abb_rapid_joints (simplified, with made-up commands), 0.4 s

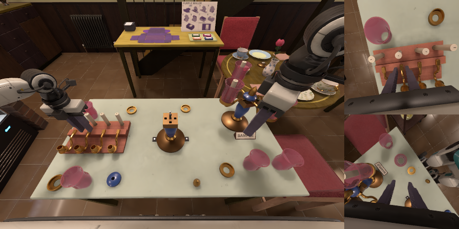R joints 101 62 -88 122 -79 97 -164, 370 -253 227, 0 0 -100, -71 71 0, 45. L joints 80 66 -92 93 -94 80 28, 464 397 71, 0 0 -100, 1 -100 0, 27. Torso joints 346. Base. Head 0 50. Camera 147 0 551, 64 0 -77, 0 -100 0
T_ROB_R: MoveAbsJ [101.0,61.7,-87.6,122.4,-79.1,97.5,-163.5], v10, fine, tool0;
T_ROB_R: g_MoveTo 44.6;
T_ROB_L: MoveAbsJ [80.2,65.8,-91.7,92.7,-94.4,79.7,28.1], v10, fine, tool0;
T_ROB_L: g_MoveTo 27.1;
Set_torso [346.4];
Set_base [0.0,0.0,0.0];
Set_head [0.0,50.0];

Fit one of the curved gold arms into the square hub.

T_ROB_L: MoveAbsJ [77.8,65.1,-92.3,91.6,-95.5,76.8,28.0], v60, fine, tool0;
